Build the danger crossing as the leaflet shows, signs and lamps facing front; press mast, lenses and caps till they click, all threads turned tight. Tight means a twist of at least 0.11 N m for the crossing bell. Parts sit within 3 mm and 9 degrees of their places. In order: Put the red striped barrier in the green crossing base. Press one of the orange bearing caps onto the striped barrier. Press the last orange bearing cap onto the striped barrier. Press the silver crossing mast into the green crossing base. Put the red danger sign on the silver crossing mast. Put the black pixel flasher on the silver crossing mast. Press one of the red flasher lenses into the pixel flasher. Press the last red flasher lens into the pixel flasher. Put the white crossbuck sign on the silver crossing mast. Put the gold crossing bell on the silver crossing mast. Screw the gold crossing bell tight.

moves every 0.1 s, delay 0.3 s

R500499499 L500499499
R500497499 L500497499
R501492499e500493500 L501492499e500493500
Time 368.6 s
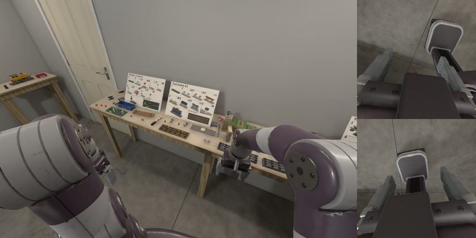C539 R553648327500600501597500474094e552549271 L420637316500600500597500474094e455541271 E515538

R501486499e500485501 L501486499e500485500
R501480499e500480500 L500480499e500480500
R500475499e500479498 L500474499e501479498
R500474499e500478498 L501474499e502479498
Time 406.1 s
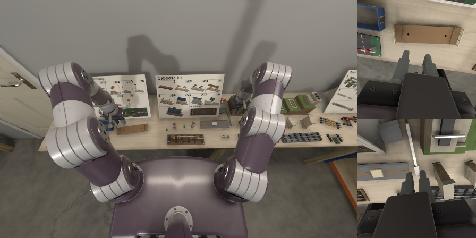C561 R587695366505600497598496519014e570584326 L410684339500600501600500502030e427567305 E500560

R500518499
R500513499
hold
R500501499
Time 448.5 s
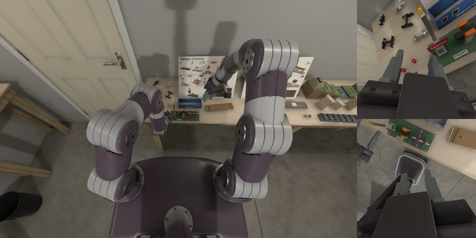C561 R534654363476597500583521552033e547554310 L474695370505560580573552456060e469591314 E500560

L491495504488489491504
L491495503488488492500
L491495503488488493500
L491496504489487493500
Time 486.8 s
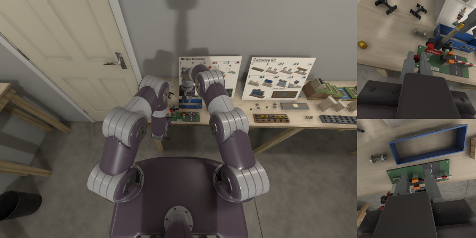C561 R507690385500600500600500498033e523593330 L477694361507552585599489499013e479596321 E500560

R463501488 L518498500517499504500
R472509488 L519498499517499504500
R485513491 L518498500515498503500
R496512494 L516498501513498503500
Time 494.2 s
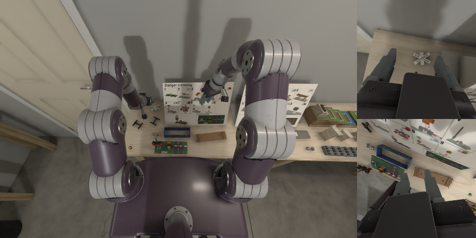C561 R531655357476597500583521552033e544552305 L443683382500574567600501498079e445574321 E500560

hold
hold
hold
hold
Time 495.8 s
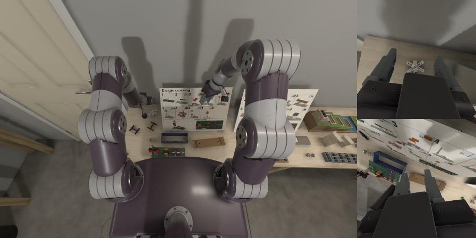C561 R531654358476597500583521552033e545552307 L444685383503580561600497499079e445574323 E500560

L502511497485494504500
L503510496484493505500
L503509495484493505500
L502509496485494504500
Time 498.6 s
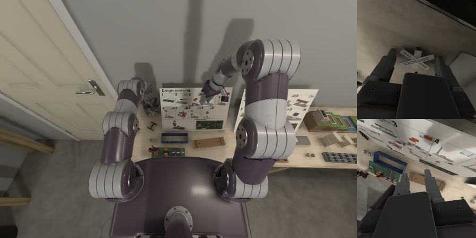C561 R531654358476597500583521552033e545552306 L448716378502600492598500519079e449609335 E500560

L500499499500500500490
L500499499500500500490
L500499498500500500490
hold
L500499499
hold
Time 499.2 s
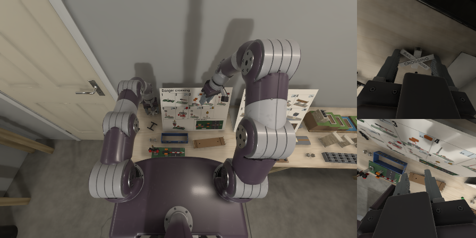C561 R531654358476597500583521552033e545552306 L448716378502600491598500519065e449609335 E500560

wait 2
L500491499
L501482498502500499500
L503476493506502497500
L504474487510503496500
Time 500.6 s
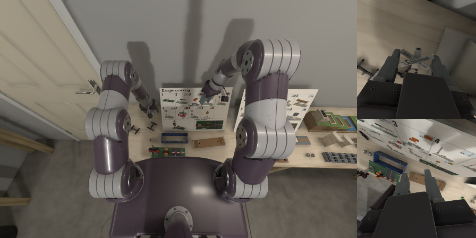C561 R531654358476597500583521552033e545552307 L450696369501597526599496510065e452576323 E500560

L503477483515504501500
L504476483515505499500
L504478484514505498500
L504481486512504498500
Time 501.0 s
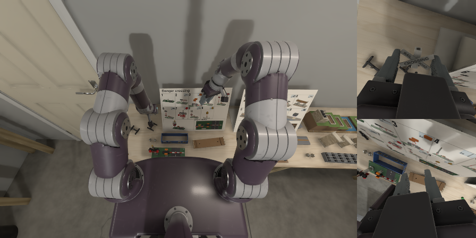C561 R531655358476597500583521552033e545553307 L451686361495588548600503506065e454567318 E500560

L503484489510503499500
L503488492508502500500
L502494496
L500498498
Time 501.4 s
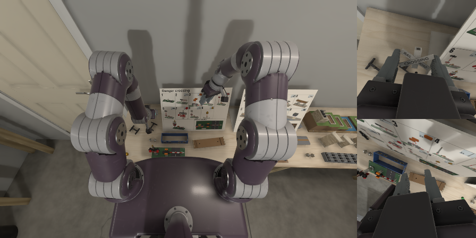C561 R531655358476597500583521552033e545553307 L453677355499577564600501500065e454564313 E500560

hold
hold
hold
B494502500
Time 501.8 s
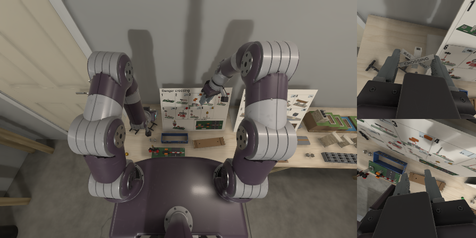C561 R531655358476597500583521552033e545553307 L454675354500574568600501499065e454563313 E500560

B483506500
B472511499
B461515499
B452518500
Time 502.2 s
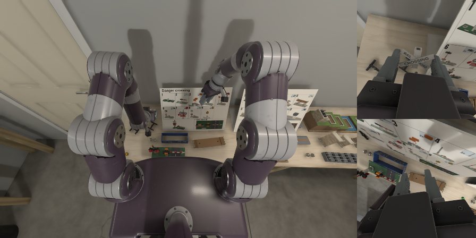C561 R531656357476597500583521551033e544553304 L453675353500574567600501499065e454563310 E500560

B445520500
B441521499
B440522499
B441522499
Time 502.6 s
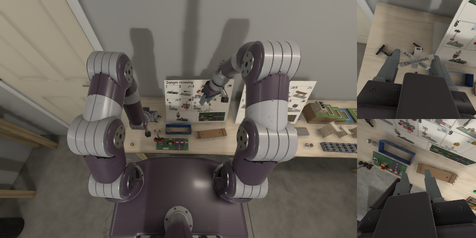C561 R531655358476597500583520552033e545552306 L454675353500574568600501499065e454563312 E500560

B443521499
B449519499
B457516500
B466512500
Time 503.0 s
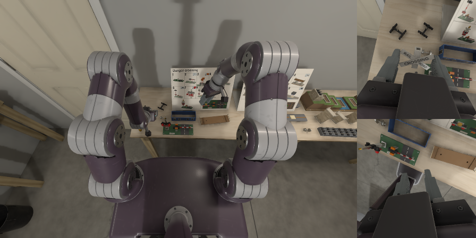C561 R531655359476597500583520552033e545553307 L454675354500574568600501499065e455563313 E500560

B477508500
B489504500
hold
hold
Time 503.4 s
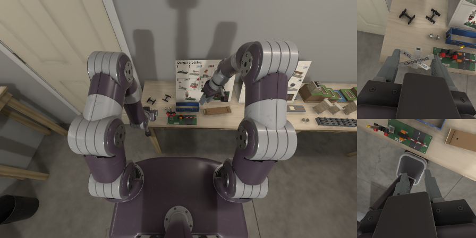C561 R531655359476597501583520552033e546553309 L454675355500573568600501499065e455564315 E500560

hold
hold
hold
hold
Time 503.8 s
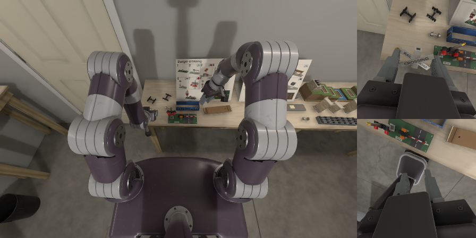C561 R531655358476597500583521551033e545553306 L453675354500574567600501499065e454563312 E500560

hold
hold
hold
R500506503 L505497502504500500500
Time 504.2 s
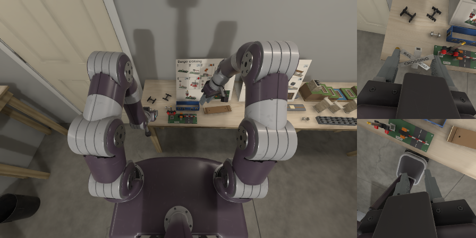C561 R531655359476597500583520552033e545553307 L454675354500574568600501499065e455563313 E500560

R499515508 L512495504509500500500
R499525515 L518494508513500499500
R499531520 L523493511516501499500
R499533520 L526491513518501500500
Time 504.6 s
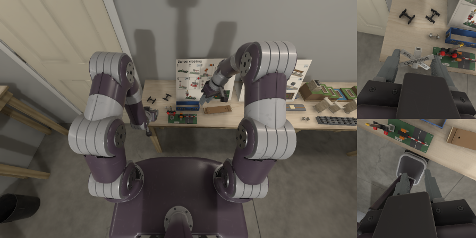C561 R531658361476597500583521552033e545556310 L456674355500569572600501499065e457565313 E500560

R499529517 L525490512519501500500
R499521512 L525490510520501499500
R499514508 L525490510520500499500
R499506504 L525490510519500500500
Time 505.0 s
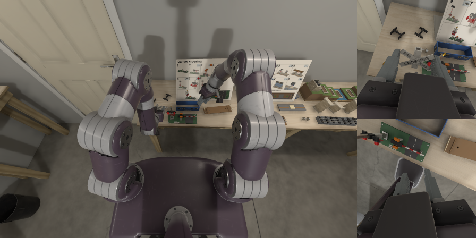C561 R530672368476597499583521552033e545567319 L466671361500550587600502498065e468574314 E500560

L525490510519500500500
R500499500 L524494509518500499500
L521500507516499499500
L513507504510499499500
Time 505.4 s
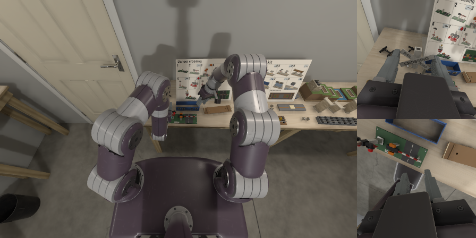C561 R530676371476597500583521552033e544571322 L477667366500524597600502499065e481585314 E500560

R499499499 L505511501504500500500
R499499499500499500500 L500508499
hold
hold
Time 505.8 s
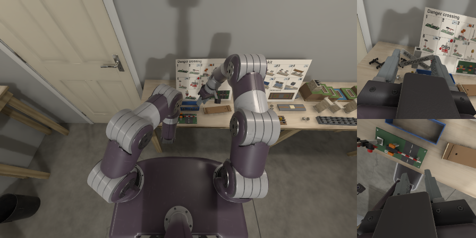C561 R530676371476597500583521552033e544571322 L483669369499508600600502500065e487597314 E500560

hold
L498502499
L498505499
R499499499 L498506499
L498505498
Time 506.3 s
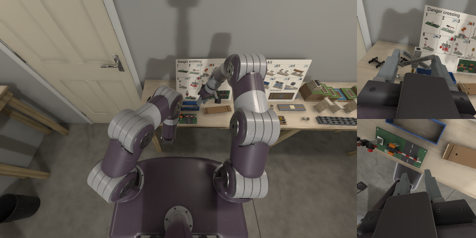C561 R530676371476597500583521552033e544571322 L483670368500508600600502500065e487598314 E500560

L499504498
L500503499
L500502499
hold
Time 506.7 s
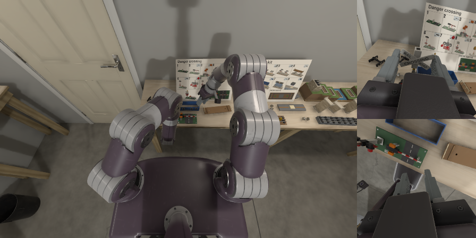C561 R530676371476597500583521552033e544571322 L482673368500508600600502500065e487600315 E500560

hold
L499499499
hold
hold
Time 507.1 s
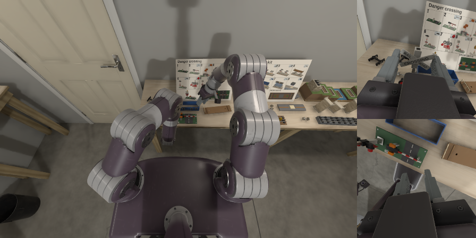C561 R530676371476597500583521552033e544571322 L482674368500508600600502500065e487601315 E500560

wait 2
L499504499
L499510499
L499519499
L499526499
L499523499
L498516499
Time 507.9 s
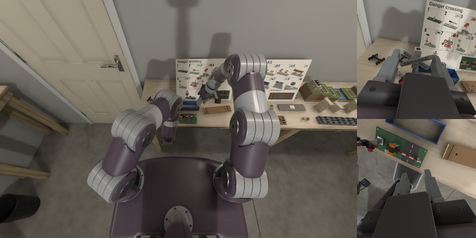C561 R530676371476597500583521552033e544571322 L482677369500508600600502500065e487606315 E500560

L498508499
hold
hold
hold
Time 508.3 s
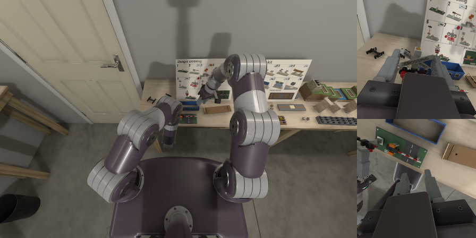C561 R530676371476597500583521552033e544571322 L482686368500508600600502500065e487613316 E500560

L499500499500499500513
hold
L499499499
hold
hold
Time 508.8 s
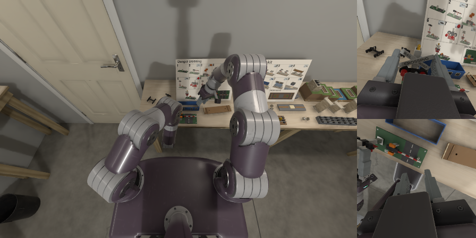C561 R530676371476597500583521552033e544571322 L482686368499508600600502500078e487614316 E500560

hold
L498498491
L496498484498501500500
L488499483493501500500
L479500487488501501500
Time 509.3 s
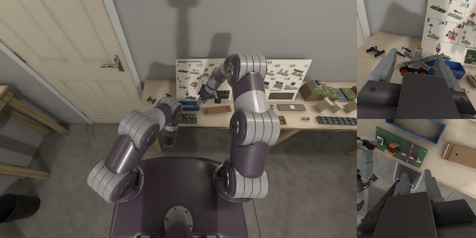C561 R530676371476597500583521552033e544571322 L482686367499508600600502501078e488613315 E500560

L474502491485502501500
L474503494483502501500
L476505496482501501500
L478505498483500500489
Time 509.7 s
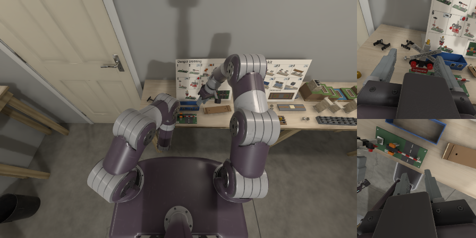C561 R530676372476597500583521552033e544571322 L475686361502524597600503498078e481606317 E500560

L480505499483500500500
L481506500483500500488
L481506501482500500500
L482507502482500500492
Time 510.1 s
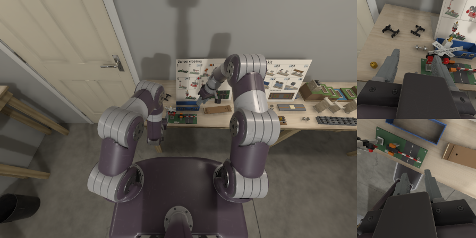C561 R530676371476597500583521552033e545571322 L466689360502548588600502496067e469594321 E500560

L483507502482499500500
L484507502483499500496
L485506503483499500500
L485506503482500499497
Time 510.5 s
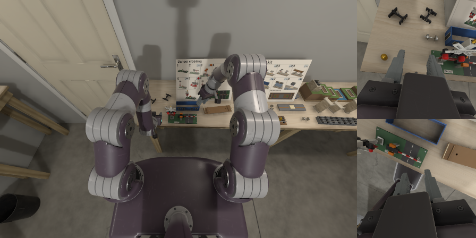C561 R530676371476597500583521552033e545571322 L458693361503569572600500496047e458584323 E500560

L486506502482500498500
L486506502482500498500
L485506503483500500500
L484506503483499502500
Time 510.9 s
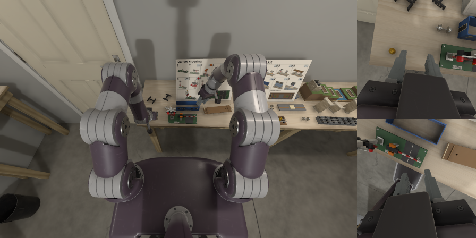C561 R530676371476597500583521552033e545571322 L451696363504585553600497497040e450578323 E500560

L484506502483498505500
L484505502484498508497
L485506502484498509500
L485507503484499507500
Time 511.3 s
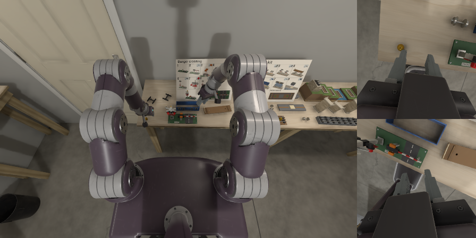C561 R530676371476597500583521552033e545571322 L445699364502595530600498499040e446578325 E500560

L487512503485500502500
L491517502488500497500
L496518500493500495500
L500515499498500496500
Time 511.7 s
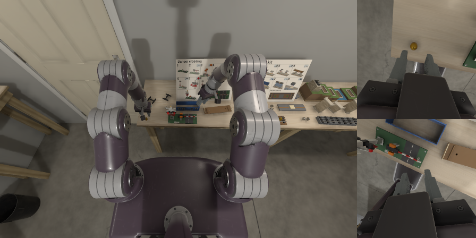C561 R530676371476597500583521552033e544571322 L438703365494600506600506500037e445584329 E500560

L501507499500500498500
hold
L500499499
hold
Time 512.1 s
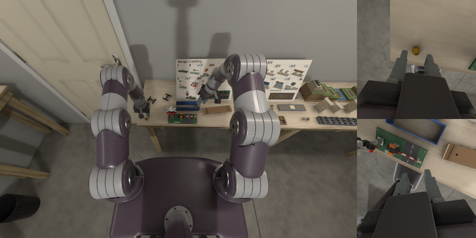C561 R530676371476597500583521552033e545571322 L437709365500600500600500499037e443591331 E500560

hold
hold
L500504500
L499510500
L499513499
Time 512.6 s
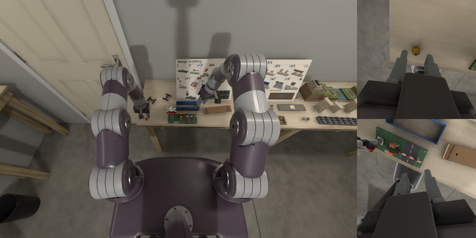C561 R530676371476597500583521552033e545571322 L437709365500600500600500499037e443591332 E500560

L499514499
L500512499
L500509498
L500504499
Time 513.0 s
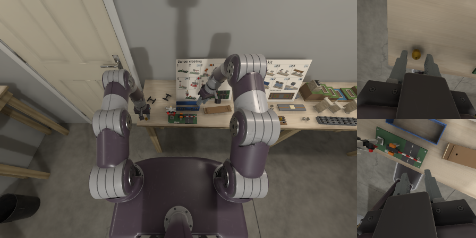C561 R530676371476597500583521552033e545571322 L437715366500600500600500499037e442596333 E500560

hold
hold
L501499499500500500463
hold
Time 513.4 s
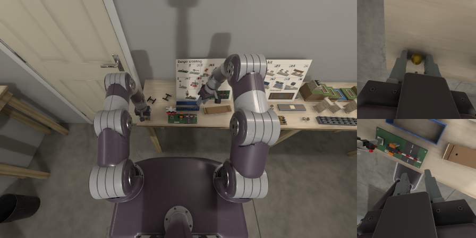C561 R530676371476597500583521552033e545571322 L437717366500600500600500499037e442598333 E500560

L500499499
hold
hold
hold
L501490499
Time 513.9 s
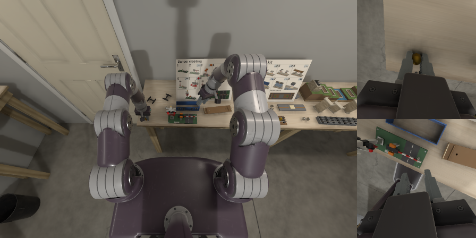C561 R530676371476597500583521552033e545571322 L437717366500600500600500499018e442599333 E500560

L502479498
L510468497500496500500
L519460495500492500500
L525456493500489500500
L528455493500488500500
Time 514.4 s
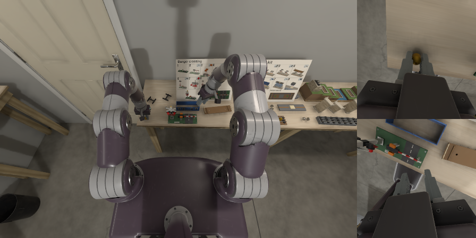C561 R530676371476597500583521552033e545571322 L438712365500600500600500500018e444591331 E500560

L531457495499488500500
L534459497499487500500
L538463500500487500500
L541467502500488500500
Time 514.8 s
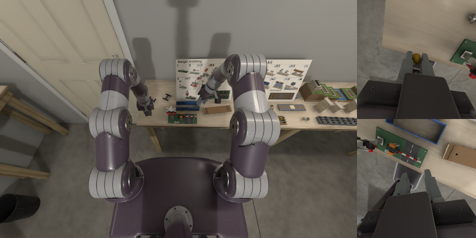C561 R530676371476597500583521552033e545571322 L448693364499600501599500516018e451575326 E500560

L544470505500488500500
L546474507500488500500
L542482507500490500500
L535490506500492500500
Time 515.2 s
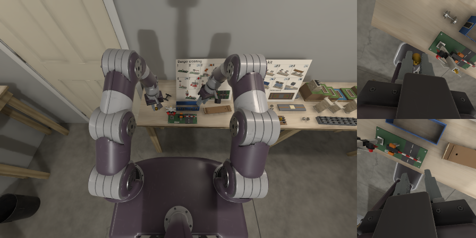C561 R530676371476597500583521552033e545571322 L465678365498600501594501534018e462566320 E500560

L522501503500495500500
L508509501500498499500
L501508500
L499502499
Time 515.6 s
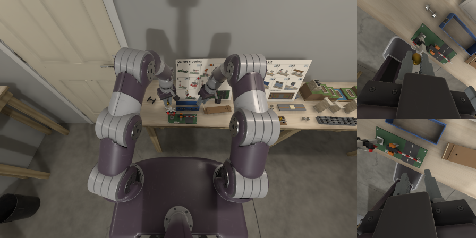C561 R530676371476597500583521552033e544571322 L481672368497600501588502547018e470567319 E500560

hold
hold
hold
hold
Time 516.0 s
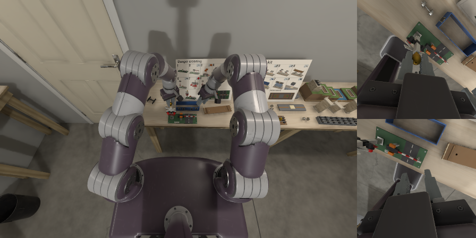C561 R530676371476597500583521552033e545571322 L482674368498600501588501548018e470568320 E500560

L500503499
L501507499501501499500
L501508499
L500507498
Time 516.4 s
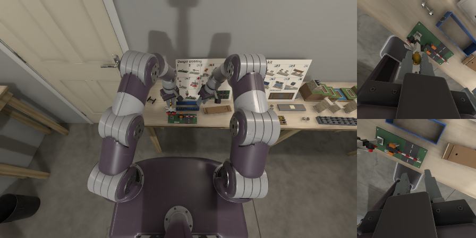C561 R530676371476597500583521552033e544571322 L482675368498600500588501548018e470569320 E500560

L500505498
L500505499
hold
hold
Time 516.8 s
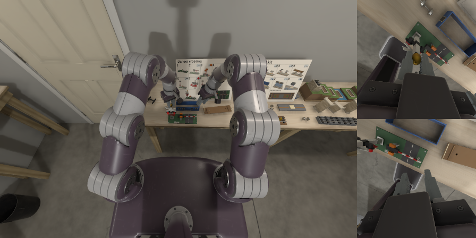C561 R530676371476597500583521552033e544571322 L483678368499600501588500547018e471571321 E500560

hold
L500501499500523499500
L501501499499545499500
L501501499499554500500
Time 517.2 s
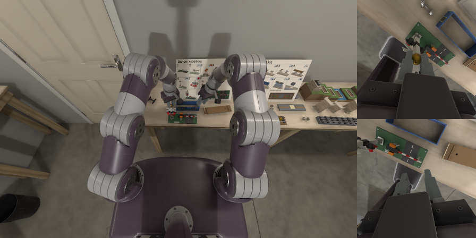C561 R530676371476597500583521552033e545571322 L483679369499600501588500547018e471571321 E500560

L501501499500555500500
L501501499500555499500
L501501499500555499500
L501501498500555500500
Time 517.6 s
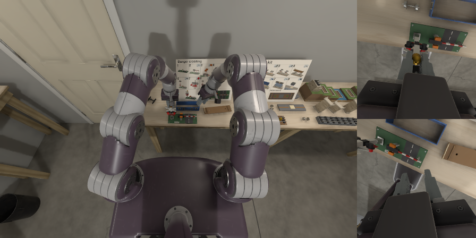C561 R530676371476597500583521552033e545571322 L483679369500600501597500476018e471571321 E500560

L501501498500555500500
L500501498500555499500
L500501498500555499500
L500501498500556500500
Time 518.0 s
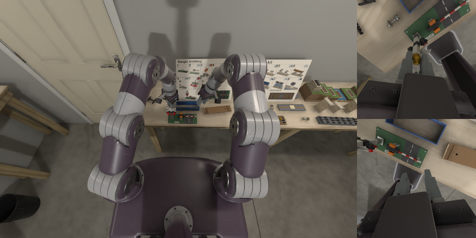C561 R530676371476597500583521552033e545571322 L483679368501600501549500413018e471571321 E500560

L500501498500556500500
L500501498499555500500
L500501499499556500500
L500501498500556500500
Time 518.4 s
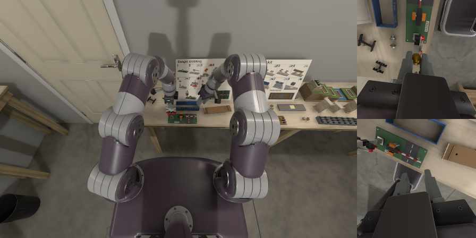C561 R530676371476597500583521552033e545571322 L483679368501600500470500404018e470572321 E500560

L500501498500555499500
L500501499500554499500
L500501499500552500500
L500501499500533500500
